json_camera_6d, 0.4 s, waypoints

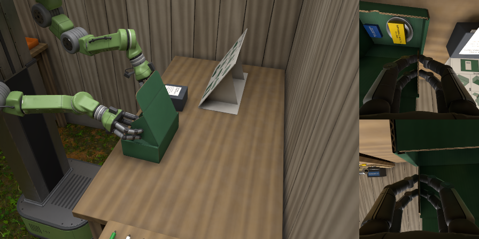R -148 48 1123, 90 43 -9, 35 -59 73, 0, tips 18 -6 146, 18 6 146, -18 7 146, -18 -6 146. L -95 -107 1260, 43 79 44, 26 -58 78, 0, tips 18 4 146, 18 -8 146, -18 -8 146, -18 5 145. Base. Camera 1640, 0 -79 -61
{"right": {"position": [-0.148, 0.048, 1.123], "rotation": [-0.265, 0.685, 0.679, 0.353, -0.586, 0.729], "gripper": 0.000, "thumb": [0.018, -0.006, 0.146], "index": [0.018, 0.006, 0.146], "middle": [-0.018, 0.007, 0.146], "ring": [-0.018, -0.006, 0.146]}, "left": {"position": [-0.095, -0.107, 1.260], "rotation": [-0.864, 0.222, 0.451, 0.257, -0.577, 0.775], "gripper": 0.000, "thumb": [0.018, 0.004, 0.146], "index": [0.018, -0.008, 0.146], "middle": [-0.018, -0.008, 0.146], "ring": [-0.018, 0.005, 0.145]}, "base": [0.000, 0.000, 0.000]}

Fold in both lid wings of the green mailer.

{"right": {"position": [-0.155, 0.057, 1.133], "rotation": [-0.128, 0.742, 0.658, 0.331, -0.593, 0.734], "gripper": 0.000, "thumb": [0.018, 0.014, 0.134], "index": [0.018, -0.022, 0.128], "middle": [-0.018, -0.023, 0.127], "ring": [-0.018, 0.023, 0.128]}, "left": {"position": [-0.106, -0.099, 1.272], "rotation": [-0.787, 0.321, 0.527, 0.279, -0.577, 0.768], "gripper": 0.000, "thumb": [0.018, -0.019, 0.133], "index": [0.018, 0.023, 0.127], "middle": [-0.018, 0.022, 0.127], "ring": [-0.018, -0.022, 0.128]}, "base": [0.000, 0.000, 0.000]}
